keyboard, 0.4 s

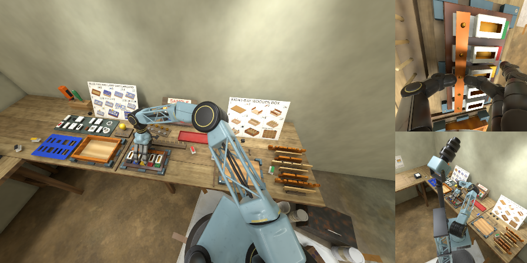R -353 813 461, -4 97 -25, -14 -25 -96, 13, tips 0 -21 158, 30 95 177, 0 15 161, -30 94 176. Base. Head 35 52. Camera 864, 0 79 61, 100 0 0

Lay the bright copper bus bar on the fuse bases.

> z2 thumb 0 -6 3 middle 0 12 6
